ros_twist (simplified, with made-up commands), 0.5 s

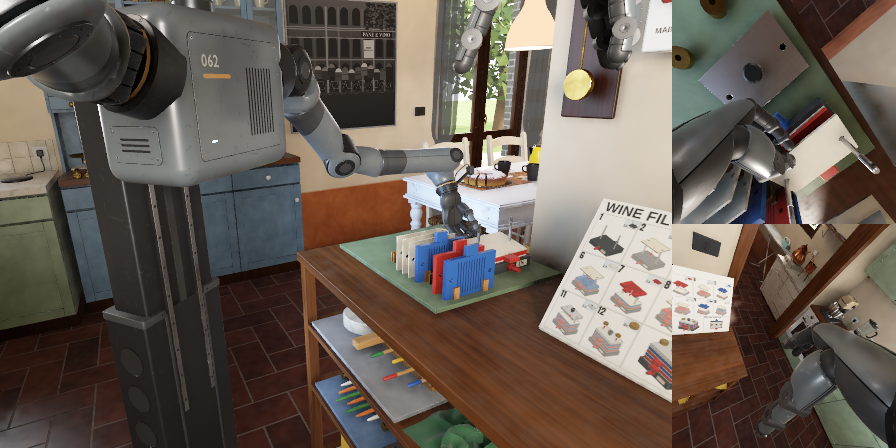R 554 -144 522, 0 0 -100, 100 0 0, 96, tips 17 -13 122, 29 106 123, 6 107 125, -18 107 121. L 415 652 93, 72 -56 -40, 27 -31 91, 4, tips 17 -36 123, 24 -57 125, 6 -57 124, -13 -56 121. Base. Camera 569 -581 499, -42 86 -30, 90 43 -3

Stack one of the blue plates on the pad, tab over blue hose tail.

right_twist: {linear: {x: 0.000, y: -0.001, z: 0.000}, angular: {x: 0.00, y: 0.00, z: 0.00}}
right_gripper: {position: 0.096}
right_thumb: {thumb_x: 0.000, thumb_y: 0.000, thumb_z: 0.000}
right_index: {index_x: 0.000, index_y: 0.000, index_z: 0.000}
right_middle: {middle_x: 0.000, middle_y: 0.000, middle_z: 0.000}
right_ring: {ring_x: 0.000, ring_y: 0.000, ring_z: 0.000}
left_twist: {linear: {x: -0.032, y: -0.010, z: 0.049}, angular: {x: 0.29, y: -0.28, z: -0.57}}
left_gripper: {position: 0.017}
left_thumb: {thumb_x: 0.000, thumb_y: 0.003, thumb_z: 0.001}
left_index: {index_x: -0.001, index_y: -0.003, index_z: 0.000}
left_middle: {middle_x: 0.000, middle_y: -0.006, middle_z: 0.000}
left_ring: {ring_x: 0.000, ring_y: -0.004, ring_z: 0.000}
cmd_vel: {linear: {x: 0.000, y: 0.000}, angular: {z: 0.000}}
